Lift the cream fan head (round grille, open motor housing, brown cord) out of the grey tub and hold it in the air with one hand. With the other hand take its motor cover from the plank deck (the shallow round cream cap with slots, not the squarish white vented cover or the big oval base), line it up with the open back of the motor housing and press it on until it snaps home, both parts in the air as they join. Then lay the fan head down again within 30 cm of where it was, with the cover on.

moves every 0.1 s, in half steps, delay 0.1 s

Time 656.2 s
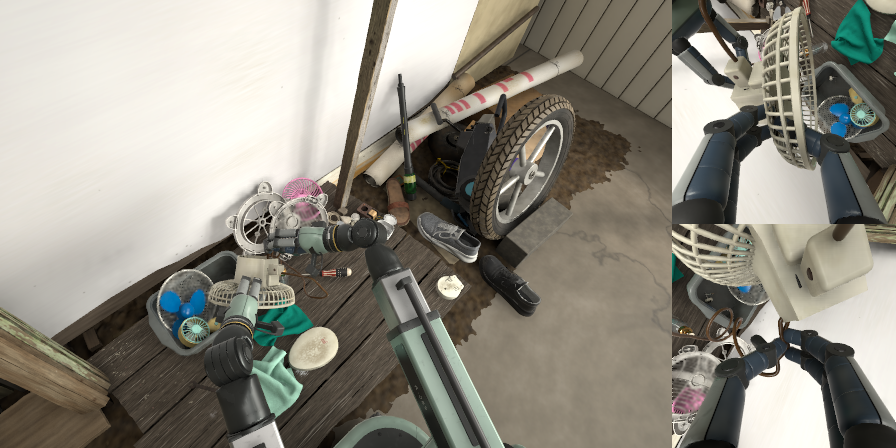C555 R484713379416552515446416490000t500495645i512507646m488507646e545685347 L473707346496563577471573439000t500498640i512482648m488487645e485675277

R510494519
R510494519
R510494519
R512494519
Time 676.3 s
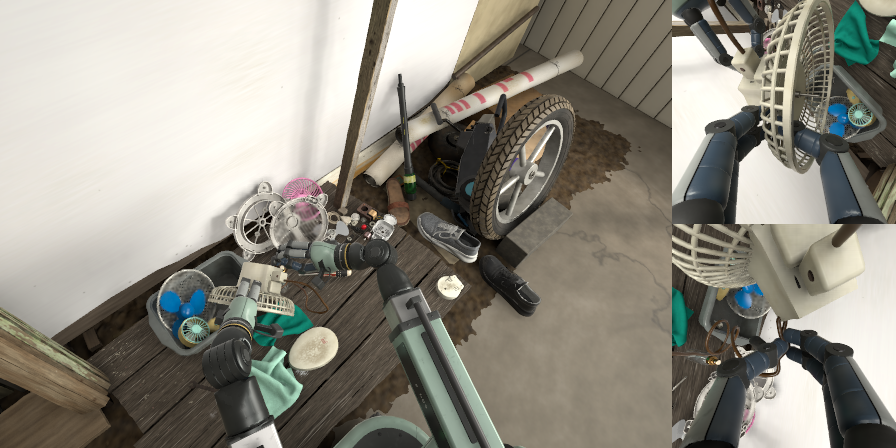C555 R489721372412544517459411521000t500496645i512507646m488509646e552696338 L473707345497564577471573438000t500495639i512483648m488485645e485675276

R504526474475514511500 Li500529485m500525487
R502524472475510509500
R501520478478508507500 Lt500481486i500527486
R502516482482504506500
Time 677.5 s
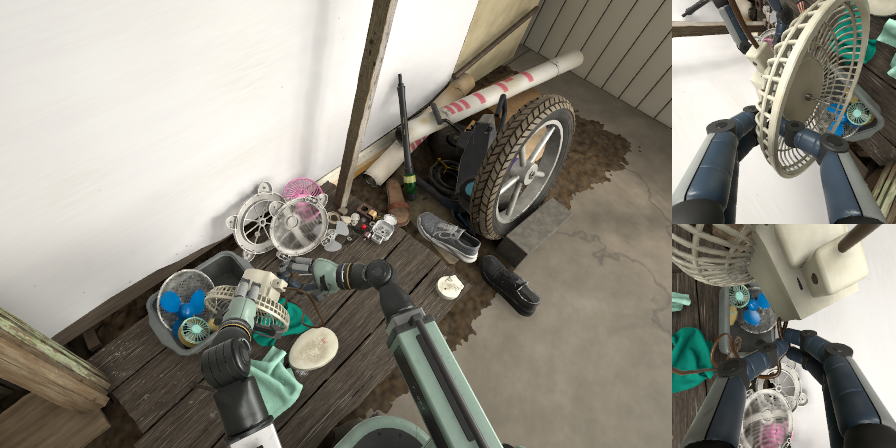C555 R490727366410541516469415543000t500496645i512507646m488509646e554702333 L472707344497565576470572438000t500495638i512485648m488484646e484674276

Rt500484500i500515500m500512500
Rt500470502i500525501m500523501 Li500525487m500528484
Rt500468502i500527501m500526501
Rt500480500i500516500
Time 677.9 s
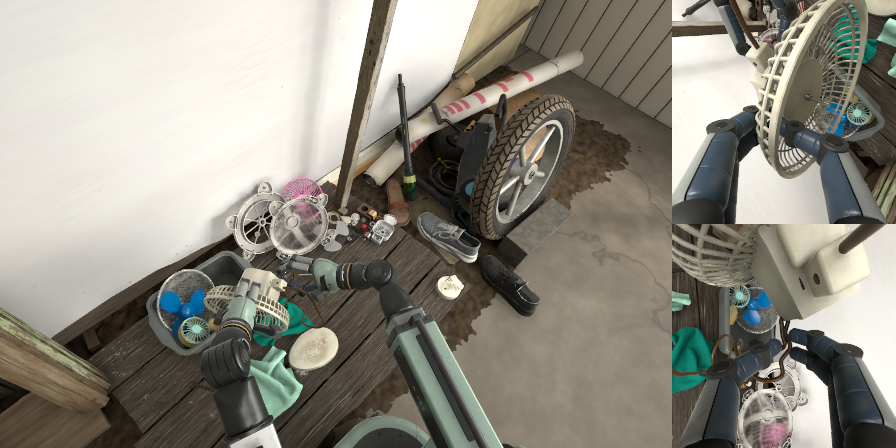C555 R490727366410541516469415543030t500477646i512523646m488523647e554702333 L472706344497565576470572438000t500495638i512485648m488484646e484674276

Rt500494500i500506500m500507500
Rm500501500
Rm500499500
Rt500501500
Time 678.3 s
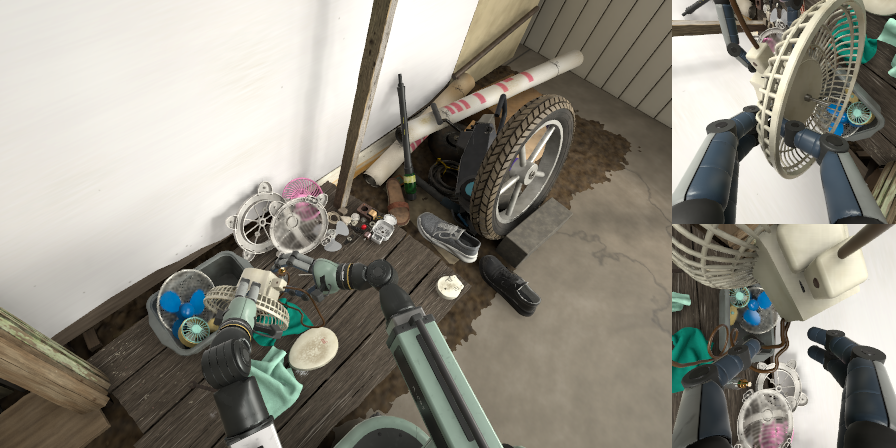C555 R490727366410541516469415543052t500465646i512534646m488534646e554702333 L472706344497564576470572438000t500495638i512485648m488484646e485674276

Rm500499500
hold
hold
hold
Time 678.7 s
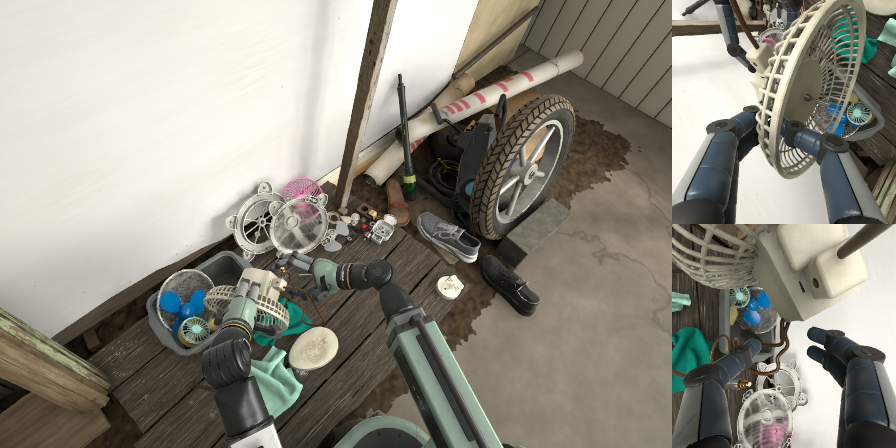C555 R490727366410541516469415543051t500465646i512533647m488533646e554702333 L472707344497564576470572438000t500495638i512485648m488484646e485674276

R502496500 L498494500
R504492501 L496490501
R509486504 L490486506i500525488m500529483
R515478506 L483480510
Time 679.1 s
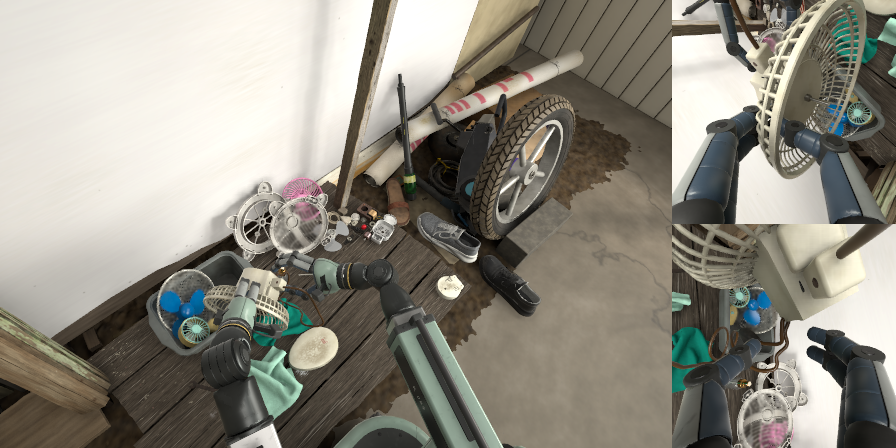C555 R490726366410541516469415543051t500465646i512533647m488533646e554701333 L472706344497564576470572438000t500495638i512485648m488484646e484674277

R520468511 L476474515
R525460514 L469468518
R529456517500502500500 L467466519502498499500
R531454517 L469466518501494496500
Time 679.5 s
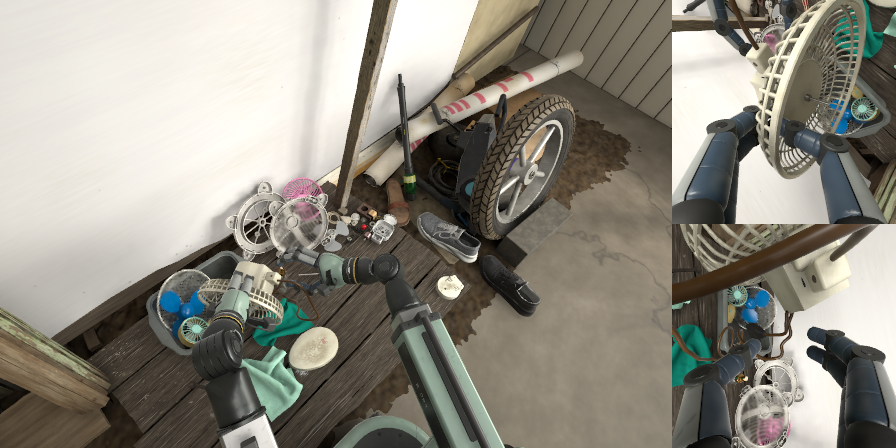C555 R494721368410541516469415543051t500465646i512533647m488533646e558696335 L467702347497565576470572438000t500495638i512485648m488484646e479670280

R530454519 L475470513498490491500
R532452520498500501500 L479476503497484485500
R534454522492500500500 L484482498497478479500
R537454525486500499500 L490488491494474474500
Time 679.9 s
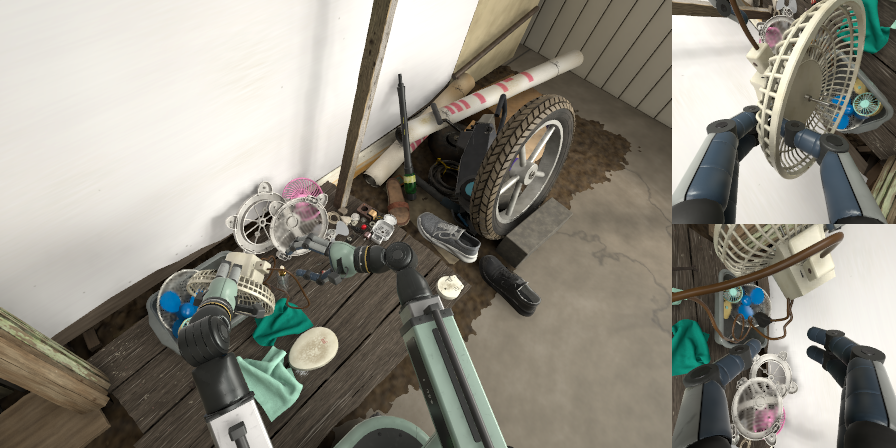C555 R500713372410541516470416544051t500465646i512533647m488533646e562690338 L463698350495566575479573435000t500495638i512485648m488484646e476666283

R538458529480502497500 L493490488492470472500
R541458534472502496500 L493492486492468472500i500524489
R545460537466504496500 L493492486492468472500
R547460537462504495500 L493492486491468469500
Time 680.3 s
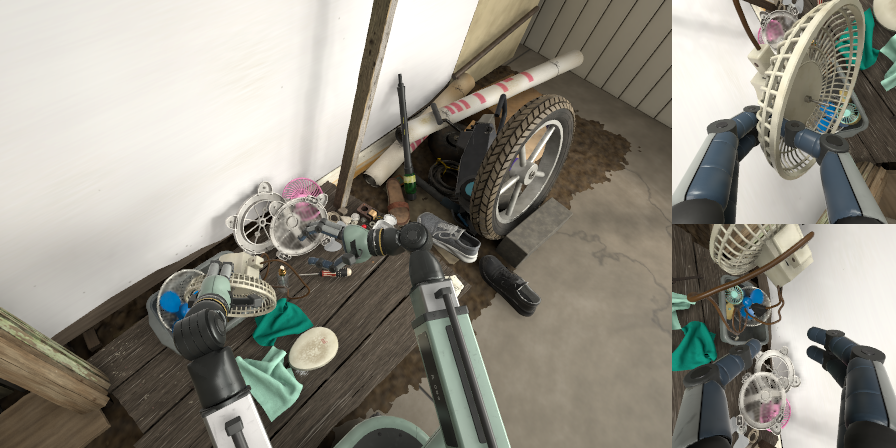C555 R507706377411544511469423556051t500465646i512533647m488533646e567682348 L461697348493571570504570429000t500495638i512485648m488484646e476663284

R547460537462504495500 L493492486491468469500
R546460539463504493500 L493492486491468469500
R543462537461504493500 L493492486493468470500
R536464529460504495500 L493492486493468470500
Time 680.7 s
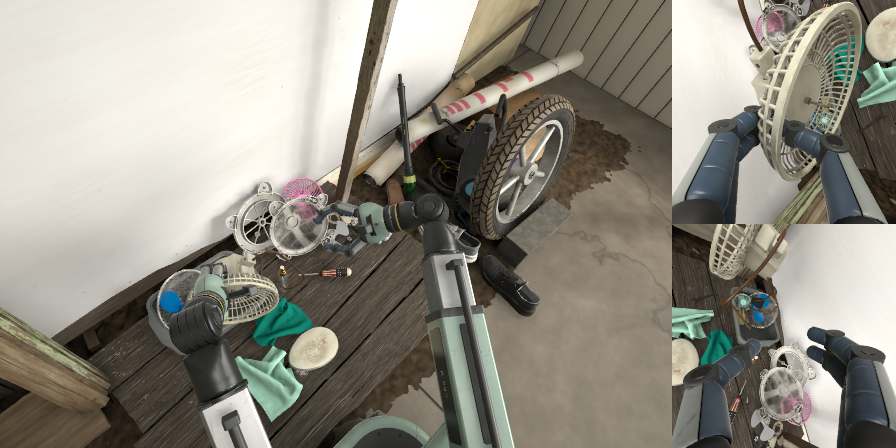C555 R516699384413549503468440573051t500465646i512533647m488533646e572674360 L460697345494577564531562428000t500495638i512485648m488484646e474659286

R527468518460504495500 L493492486493468470500
R511472505462504495500 L493492486491468469500
R497478493462502495500 L493492486491468469500
R484482480462502495500 L493492486491468469500
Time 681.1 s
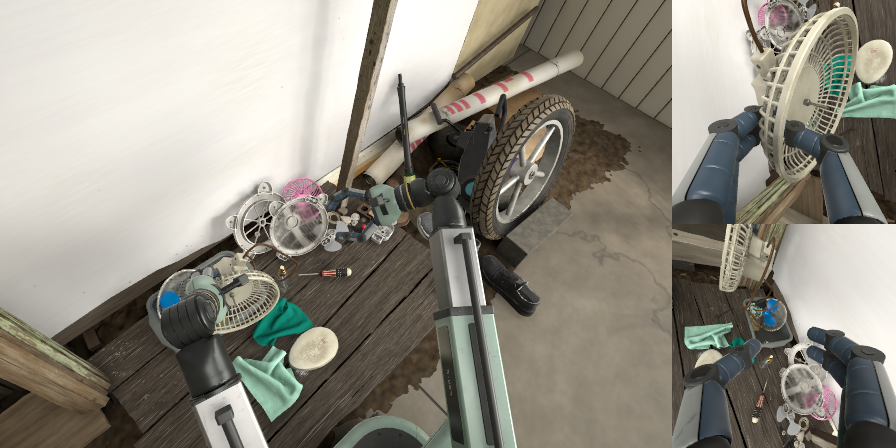C555 R520694386414551492469461587051t500465646i512533647m488533646e574669368 L459697343496581558556550434000t500496638i512485648m488484646e472657287

R476486472461504493500 L493492486492470472500i500523488m500529482
R473486467461504493500 L493492486492470472500
R472486469462504495500 L493492486493468470500
R472486469462504495500 L493492486491468469500
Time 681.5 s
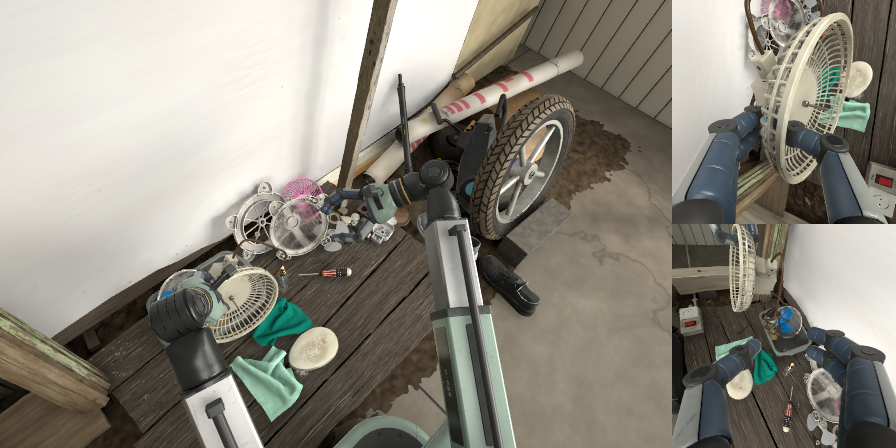C555 R516691381416551481470484594051t500465646i512533647m488533646e569667369 L458696340500585553575535444000t500495638i512485648m488485645e468654289

R473486467462504495500 L493492488491468469500
R473488467460502495500 L493492488493468470500
R473488467460502495500 L493492486492470472500
R472488469460502495500 L493492486494472474500
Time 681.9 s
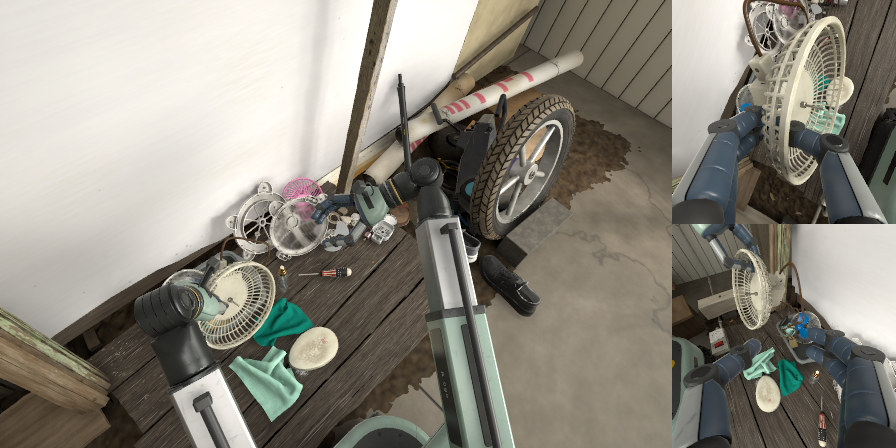C555 R511689375417548471472509596051t500465646i512533647m488533646e565667369 L456696338506587548590516460000t500496638i512485649m488485645e464653290

R474486469462504495500 L494492488495476478500
R476488472466504494500 L496494493496482483500
R479490475472502496500 L497494495498490489500t500481486i500525487m500528484
R486494482480502497500
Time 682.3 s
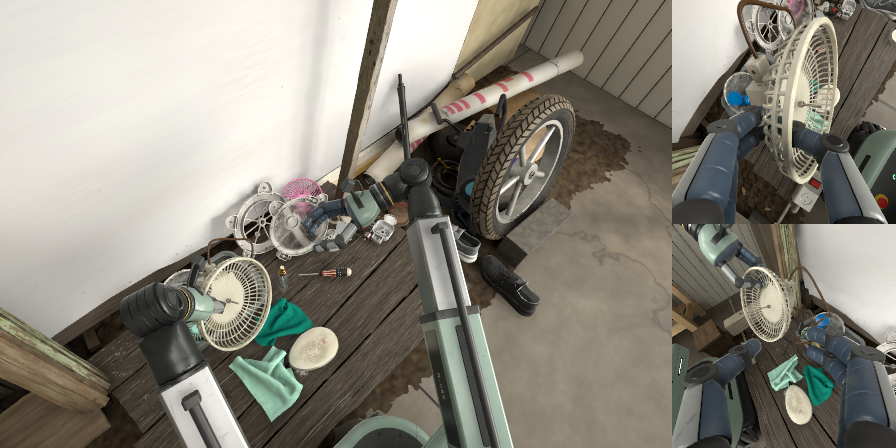C555 R506687370418543463474531592051t500465646i512533647m488533646e561668369 L456696337510588545596503472000t500496639i512484649m488485644e461652290

R490494490486502499500
R495496495 L499494498
hold
hold
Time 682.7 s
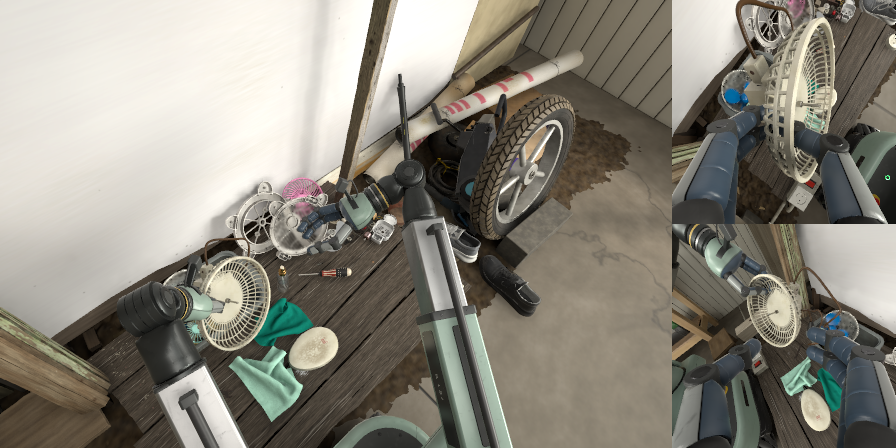C555 R504687368418541460476539589051t500465646i512533647m488533646e560668369 L455696336511588545596502473000t500496639i512484649m488485644e461652290

Li500526487m500527485
hold
L500494498502498499500
hold
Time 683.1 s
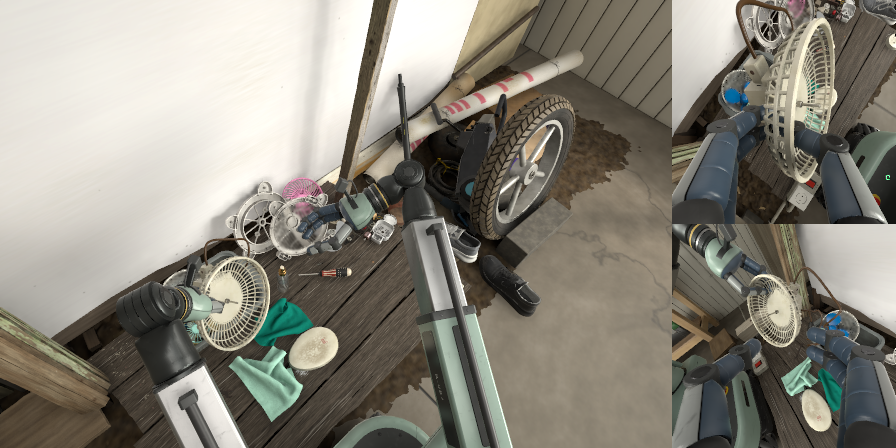C555 R504687368418541460476539589051t500465646i512533647m488533646e560669369 L455696336511588545596502473000t500496639i512484649m488485644e461652290

hold
hold
hold
hold
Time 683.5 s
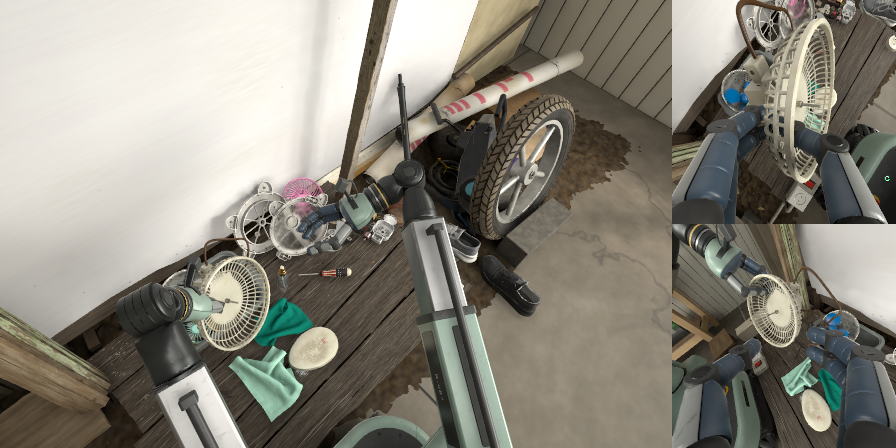C555 R504687368418541460476539589051t500465646i512533647m488533646e560669369 L455696336511588546597501474000t500496639i512484649m488485644e461652289

R499500498
R490512500495496505500
R477530501488492509500
R462552504478488515500
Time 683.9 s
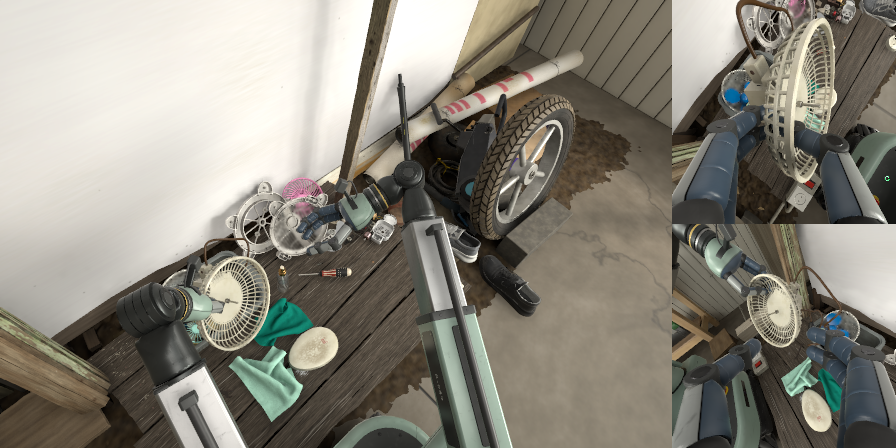C555 R503688368418539458474540588051t500465646i512533647m488533646e558672371 L455696336511588546597501474000t500496639i512484649m488485644e461652289

R450570503473484520500
R444580503470482522500
R442578501470482522500
R443562491476486517500
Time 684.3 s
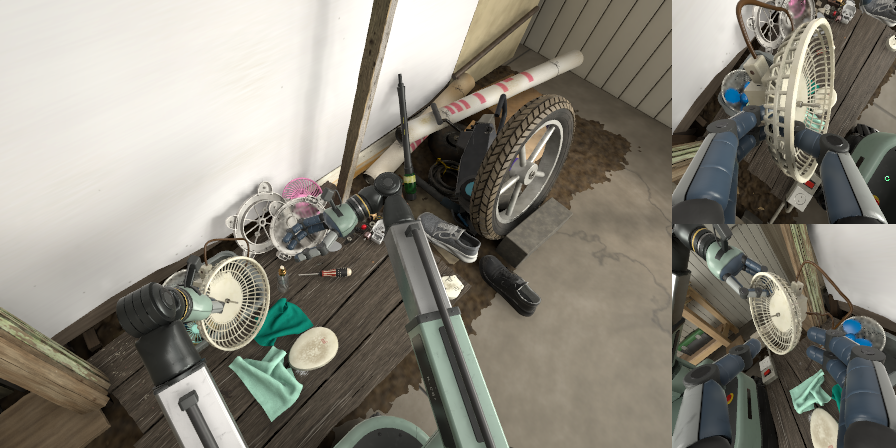C555 R495701368419521445460550577051t500465646i512533647m488533646e549693379 L455696336511588546597501474000t500496639i512484649m488485644e461652289

R445542481485492511500
R446522469
R449510464498500501500
R457504465
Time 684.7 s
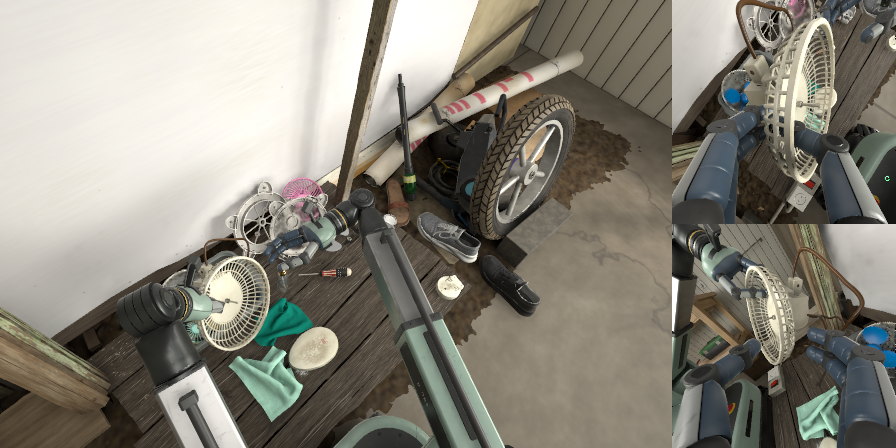C555 R485708365421510439453553570051t500465646i512533647m488533646e540702377 L455696336511588546597501474000t500496639i512484649m488485644e461652289

R467502474
R481500485
hold
hold
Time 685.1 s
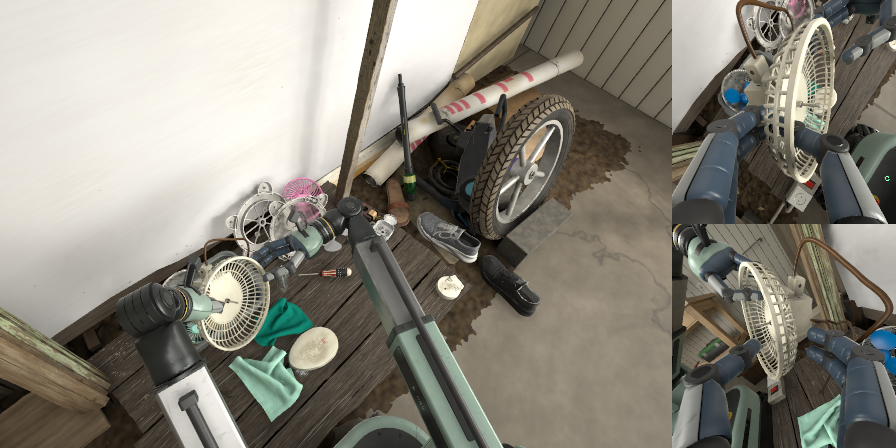C555 R479709361421510439453554570051t500465646i512533647m488533646e537702374 L455696336511588546597501474000t500496639i512484649m488485644e461652289

hold
R493498494t500505500i500495500m500495500 Lt500480485m500526486
R483500486
R470502477t500505500i500495500m500495500
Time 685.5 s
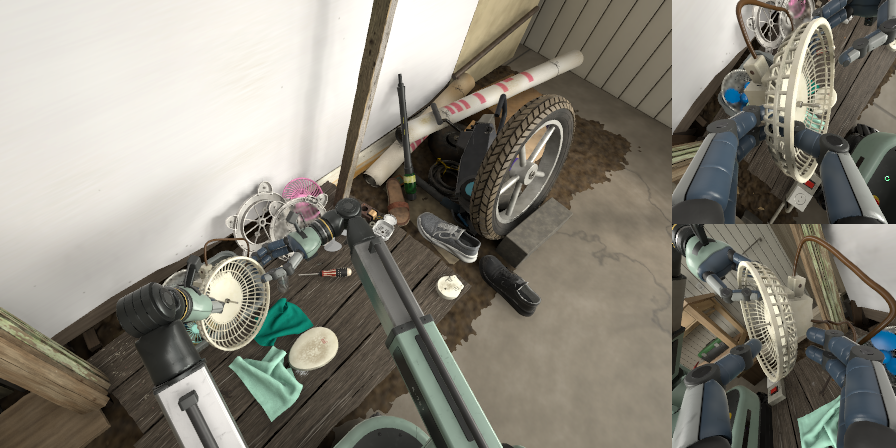C555 R478709359421510439453554570045t500469646i512530647m488530646e536702373 L455696336511588546597501474000t500496639i512484649m488485644e461652289

R461504473t500504499
R461504473t500515496i500489498m500489498
R467502476t500506499i500495499m500496499
R476500480t500497501i500501500m500501500
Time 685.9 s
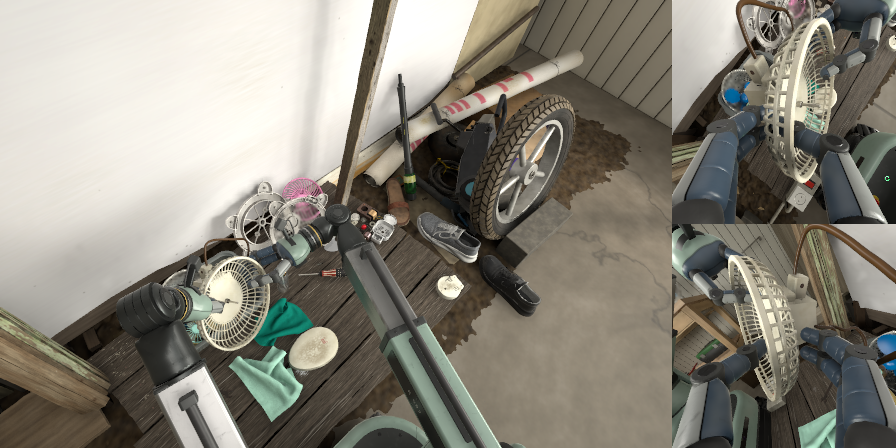C555 R471710355421510439453554570026t500479643i512522646m488523645e530703369 L455696336511588546597501474000t500496639i512484649m488485644e461652289

R483500486m500504501
R490498491
hold
hold
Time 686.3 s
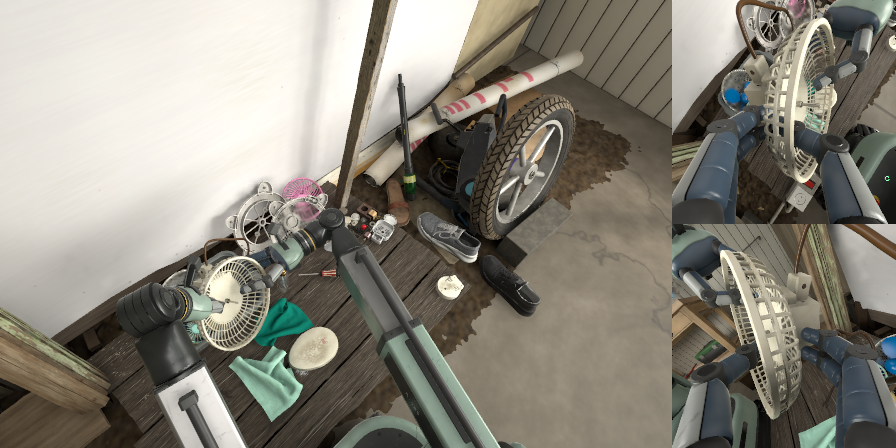C555 R469710353421510440453554570037t500472645i512527646m488526646e528703368 L455696336511588546597501474000t500496639i512484649m488485644e461652289

hold
Rt500505500i500496500m500496500
hold
Rt500505500i500496500m500496500
Rt500505500i500496500m500496500
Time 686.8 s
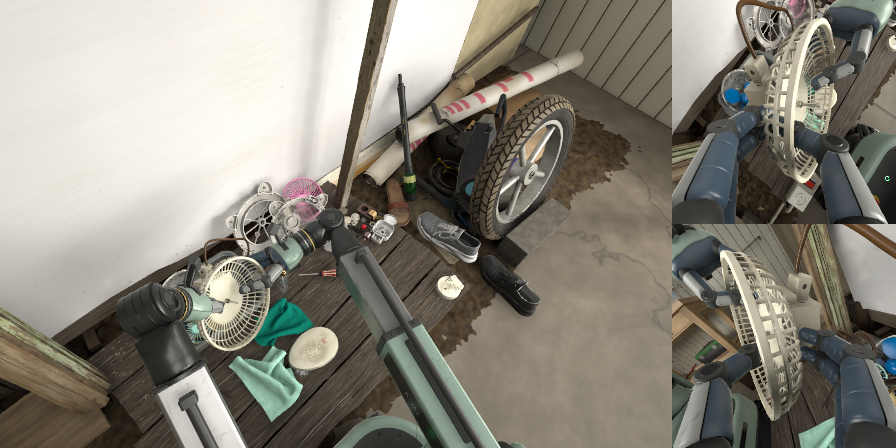C555 R469710353421510440453554570029t500477645i512523646m488523646e528703368 L455696336511588546597501474000t500496639i512484649m488485644e461652289

Rt500505500i500496500m500496500
Rt500505500i500496500m500496500
Rt500505500i500496500m500496500
Rt500505500i500496500m500496500
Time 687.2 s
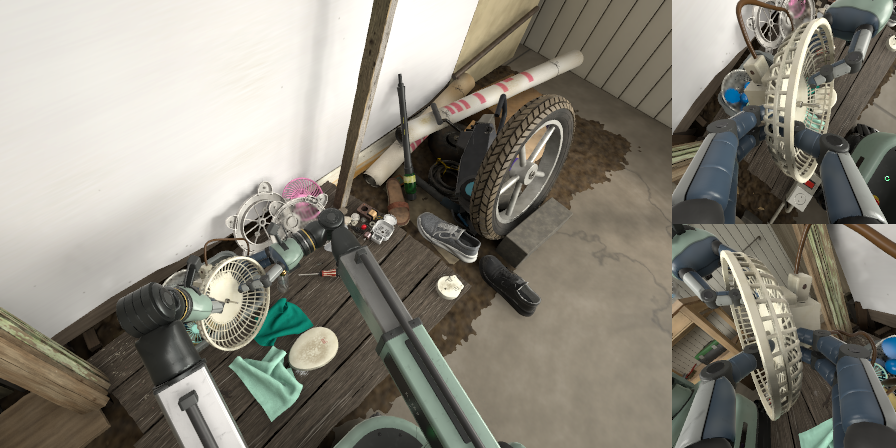C555 R469710353421510440453554570019t500483645i512519646m488518646e528703368 L455696336511588546597501474000t500496639i512484649m488485644e461652289

Rt500505500i500496500m500496500
Rt500505500i500496500m500496500
Rt500505500i500496500m500496500
Rt500505500i500496500m500496500
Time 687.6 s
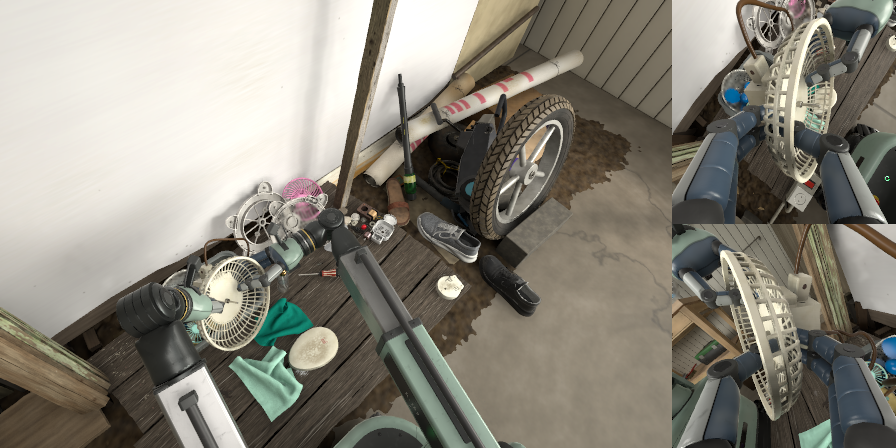C555 R469710353421510440453554570008t500489645i512514646m488514646e528703368 L455696336511588546597501474000t500496639i512484649m488485644e461652289

Rt500505500i500496500m500496500
Rt500505500i500496500m500496500
Rt500501500i500496500m500500501
Ri500499500m500499500
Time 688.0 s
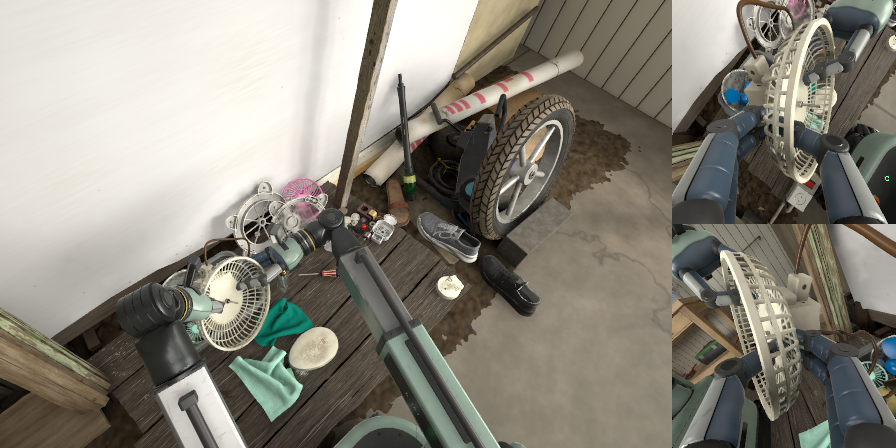C555 R469710353421510440453554570002t500493646i512511647m488512647e528703368 L455696336511588546597501474000t500496639i512484649m488485644e461652289

Rt500514493i500490496m500488495
Rt500527483i500481490m500478489
Rt500533475i500473484m500472484 Lt500480484m500526487
Rt500531477i500474485
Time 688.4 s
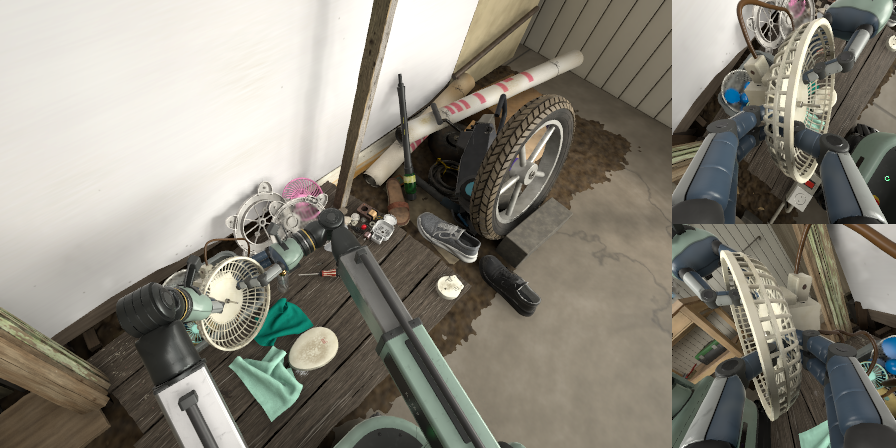C555 R469710353421510440453554570000t500496644i512509646m488510646e528703368 L455696336511588546597501474000t500496639i512484649m488485644e461652289

Ri500474485m500472484
hold
Rt500530478
hold
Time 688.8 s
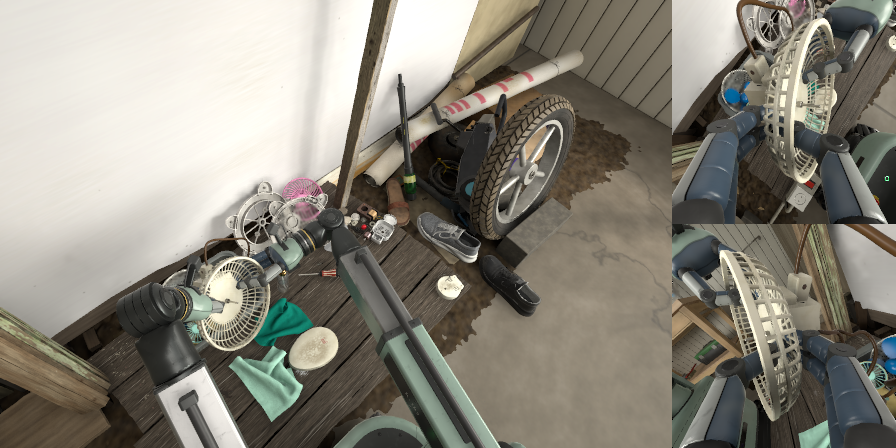C555 R469710353421510440453554570000t500496644i512509646m488510646e528703367 L455696336511588546597501474000t500496639i512484649m488485645e461652289

hold
hold
L500498500500500500500t500484488i500520490m500520491
Lt500494497i500507498m500507498
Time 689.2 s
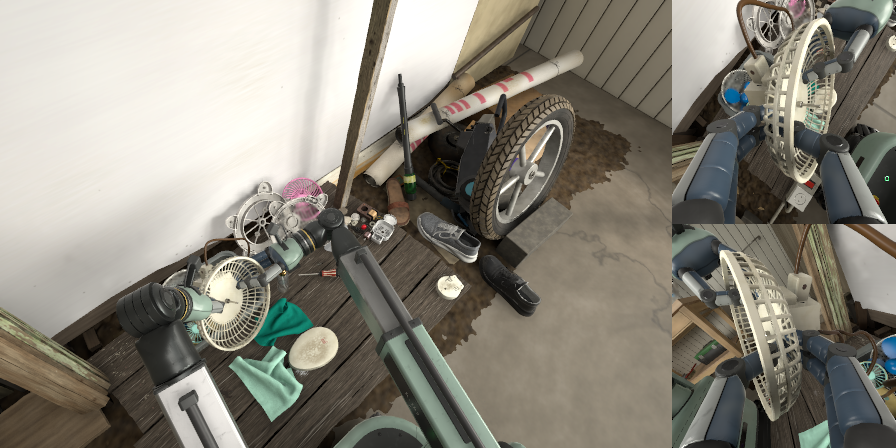C555 R469710353421510440453554570000t500496644i512509646m488510646e528703367 L455696336511588545597501474000t500496639i512484649m488485645e461652290

Lt500501500i500499500m500499500
Lt500503500i500497500m500497500
Lt500505500i500496499m500496499
Lt500527504i500487497m500482500
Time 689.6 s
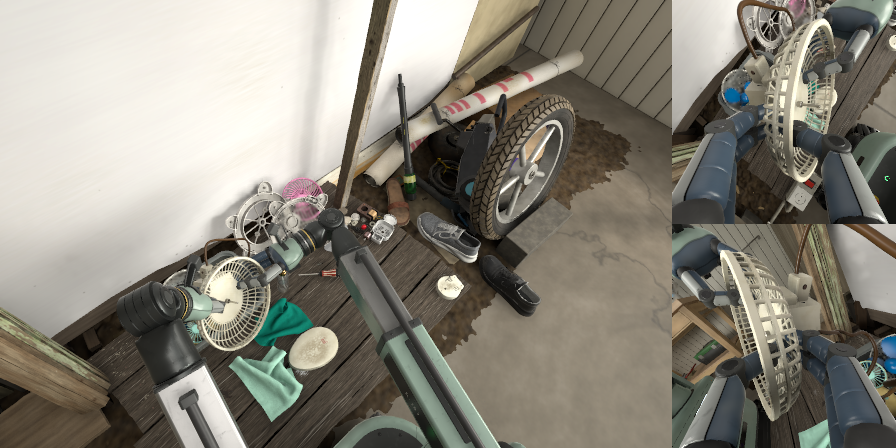C555 R469710353421510440453554570000t500496644i512509646m488510646e528703368 L455696336511588545597501474001t500499639i512480649m488481645e461652290

Lt500533506i500485498m500477501
Li500489498m500485501
Li500496500m500497501
Rt500530479i500473484 Lt500505501m500505501
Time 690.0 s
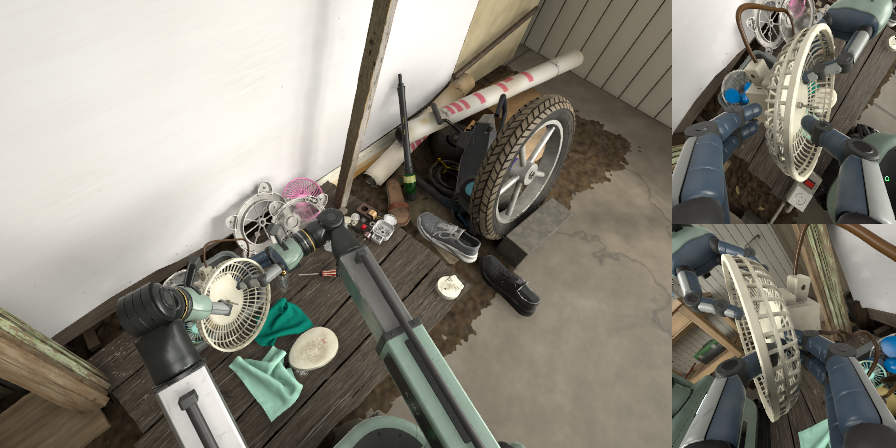C555 R469710353421511440454554570000t500496644i512509646m488510646e528703367 L455696336511588546597501474048t500530645i512467647m488463646e461652290

hold
Li500501500m500503500
Lt500501500
hold
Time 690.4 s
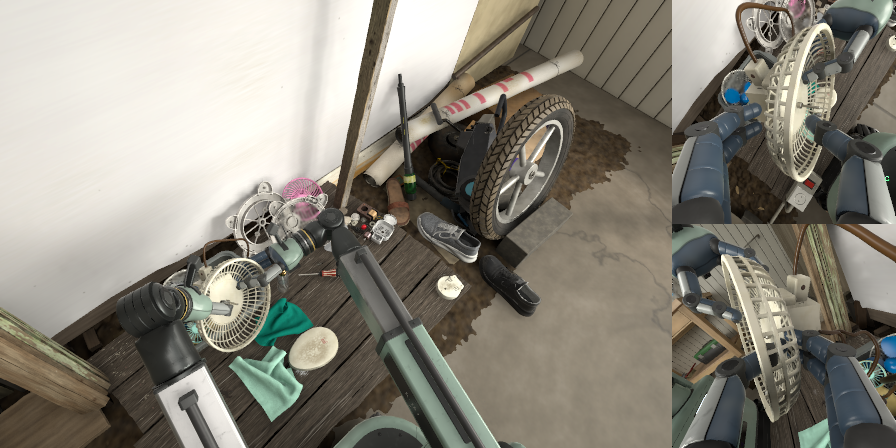C555 R469710353421511440454554570000t500496644i512509646m488510646e528703367 L455696336511588546597501474048t500532646i512468647m488468647e461652290

hold
L499490496
L496480489
L494462480
L492450473
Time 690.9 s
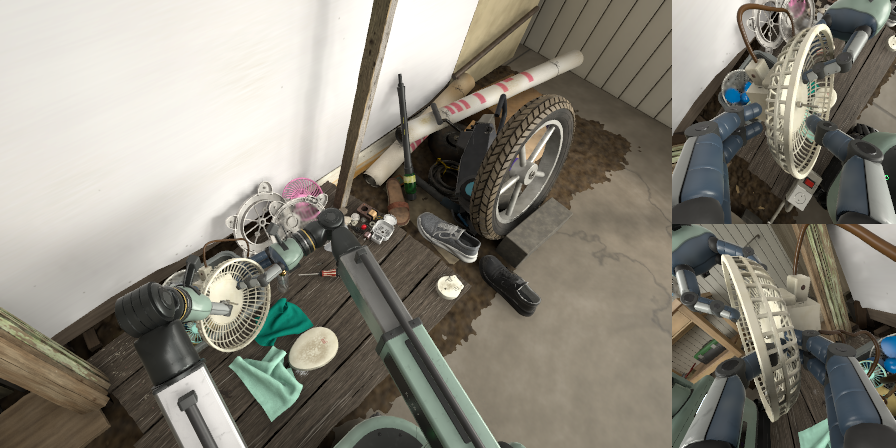C555 R469710353421511440454554570000t500496644i512509646m488510646e528703367 L455694335511588546597501474048t500533645i512468647m488468647e461650288

L490440471
L489436467
L486436464
L480442461504502499500
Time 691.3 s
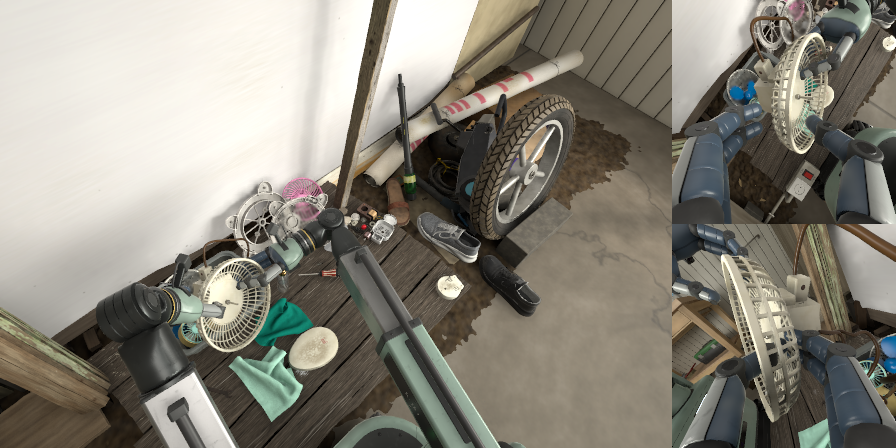C555 R469710353421511440453554570000t500496644i512509646m488510646e528703367 L453684330511588546597502474048t500533645i512468647m488468647e459641284

R500494498498502501500 L464458453511502496500
R499490498494506499500 L446480442520502494500
R497484493489510495500 L426502431529502490500
R496478491485516493500 L415518423536502488500
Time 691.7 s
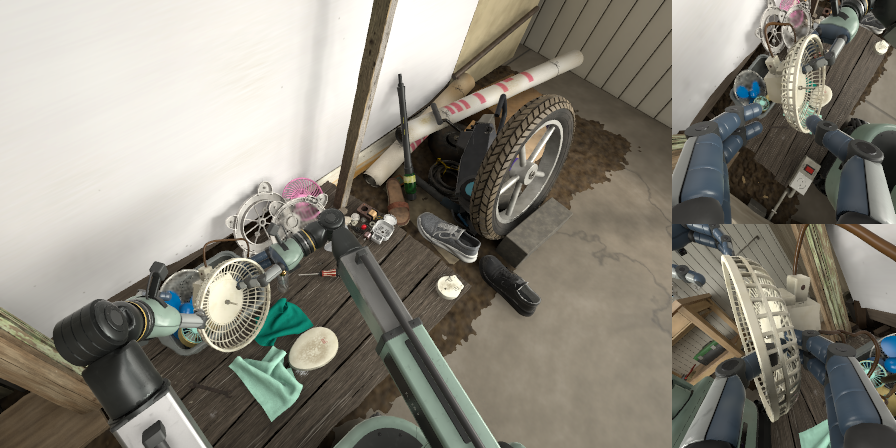C555 R469710353420511441456555570000t500496644i512509646m488510646e529702366 L446677321513584552596501473048t500533645i512468647m488468647e450640271

R494474488482522490500 L411528422540502487500
R493470488478524489500 L418532428540502487500
R491468488475526486500t500529480i500472483 L441538443540502487500
R491466488475528486500 L466546459540502487500
